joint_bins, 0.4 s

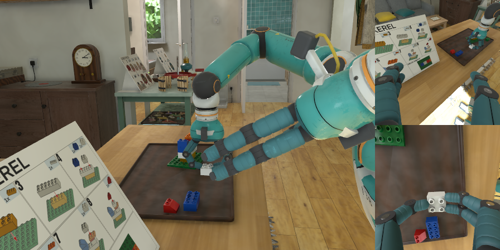R joints 57 106 -44 127 -85 72 69, 370 -376 52, -1 0 -100, -90 44 1, 26, tips 0 -23 129, 12 20 130, -12 20 130. L joints 67 58 -2 139 -96 83 -71, 426 86 281, 42 -70 -58, -86 -50 -2, 126, tips 0 75 145, 12 -74 147, -12 -74 147. Torso joints 397. Base. Camera 590 458 423, -19 -94 -27, -98 20 -3

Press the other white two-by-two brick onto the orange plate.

119 173 116 94 174 107 60 22 128 128 128 128 128 128 128 128 128 128 128 128 128 128 128 128 255 128 128 128 128 128 128 128 128 128 128 128 128 128
